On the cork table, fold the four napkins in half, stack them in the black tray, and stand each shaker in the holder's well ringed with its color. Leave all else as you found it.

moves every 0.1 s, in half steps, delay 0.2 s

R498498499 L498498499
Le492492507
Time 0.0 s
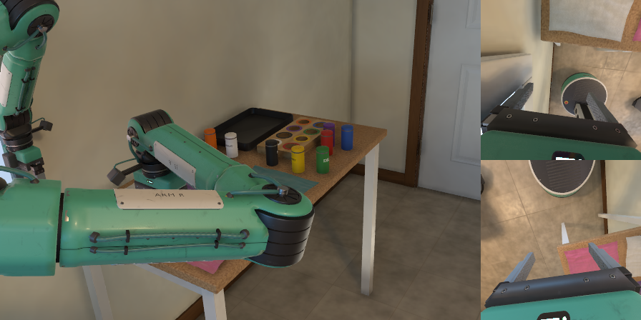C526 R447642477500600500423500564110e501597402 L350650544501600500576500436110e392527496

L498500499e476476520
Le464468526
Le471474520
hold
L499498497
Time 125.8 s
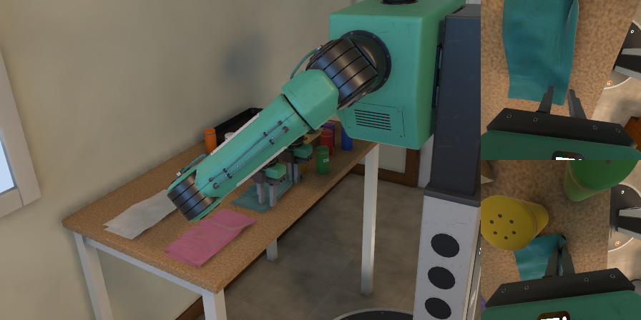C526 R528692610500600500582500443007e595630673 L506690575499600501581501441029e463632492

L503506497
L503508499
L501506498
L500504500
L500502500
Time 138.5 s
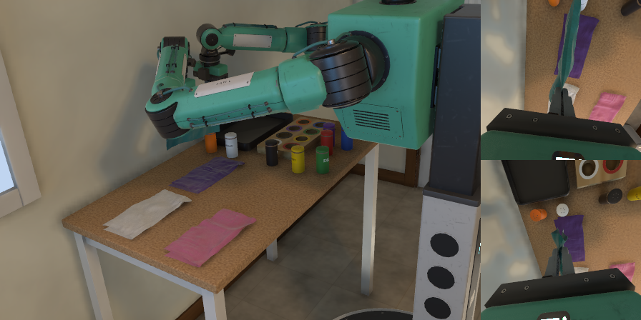C526 R460634657493600505581508442007e555592671 L437635625493600505581508441002e452594530

R481496513 L481496513500500500500
R493498506 L491496505
hold
hold
hold
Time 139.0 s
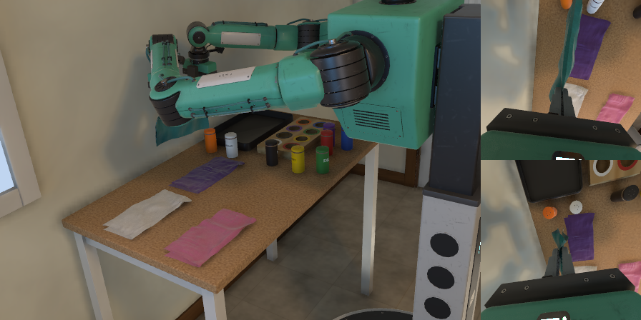C526 R455633661493600505581509442007e551590668 L431634628493600505581508442002e453591534

hold
hold
hold
hold
hold
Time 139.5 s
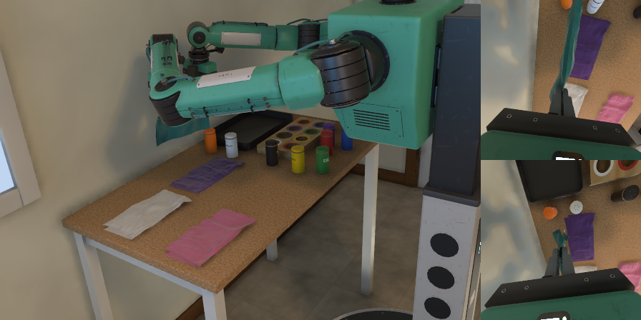C526 R455633661493600505581509442007e551590668 L431634628493600505581508442002e453591534

hold
hold
hold
hold
hold
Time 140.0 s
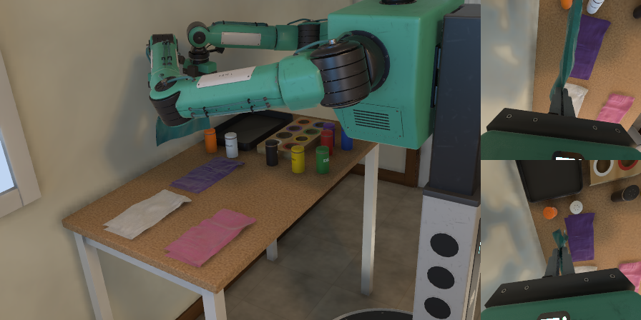C526 R455633661493600505581509442007e551590668 L431634628493600505581508442002e453591534

hold
B500496500
B501488500
B502477500
L506498505 B503467500
B503457500
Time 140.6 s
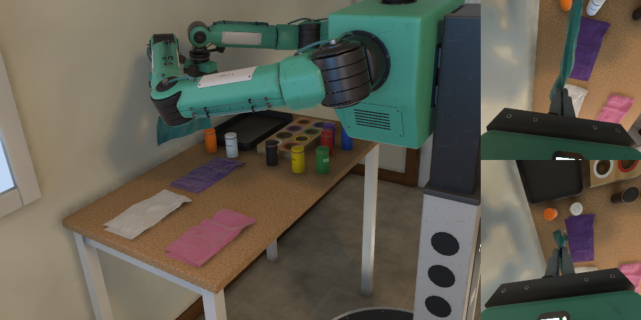C526 R457633664493600506581509442007e554590672 L433634631494600506581509442002e456591538

B504450500
B504443500
B505438500
B505434501
B505433501
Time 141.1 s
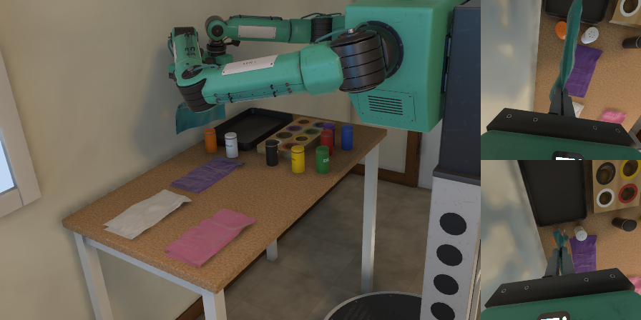C526 R474633691493600505581509442007e568590696 L450634659493600505581509442002e471591562

B505432500
B505432499
B505435500
B505439500
B504446500
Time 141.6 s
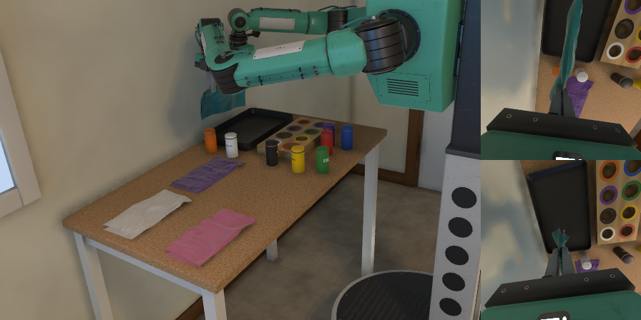C526 R493633722493600505581509442007e587590726 L470634690493600505581508442002e490591592

B503453500
B503461500
B503470500
B502481500
B501491500
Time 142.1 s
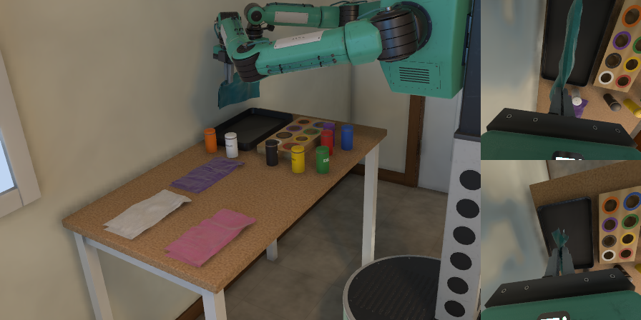C526 R504633740493600505581509442007e599590746 L480634707493600505581509442002e502591612

hold
hold
hold
hold
hold
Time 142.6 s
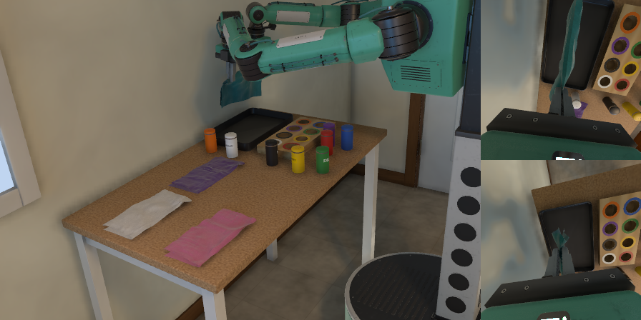C526 R504633741493600505581509442007e601590748 L481634708493600505581508442002e503591614

hold
hold
hold
hold
hold
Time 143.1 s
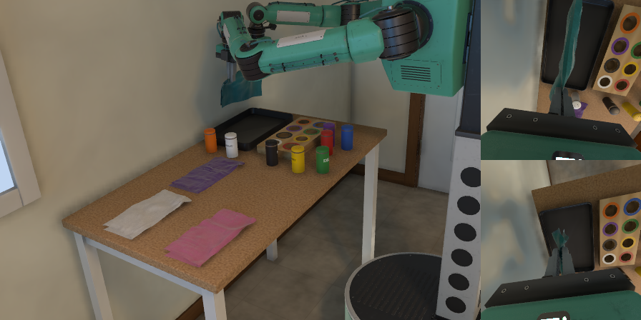C526 R504633741493600505581509442007e601590748 L481634709493600505581508442002e503591614

hold
hold
hold
hold
R497506503502500501500 L497506503
R489514510501500503500 L488514508501500503500
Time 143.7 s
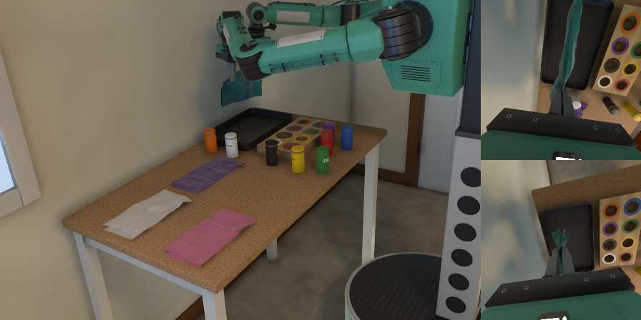C526 R504633741493600505581509442007e601590748 L481634709493600505581508442002e503591614

R479528517501500503500 L477526516503500503500
R472536523503500503500 L470536522503500503500
R469544525503500503500 L467546525503500503500
R467548525503500503500 L468548523503500503500
R473546521503502503500 L474546519503500503500
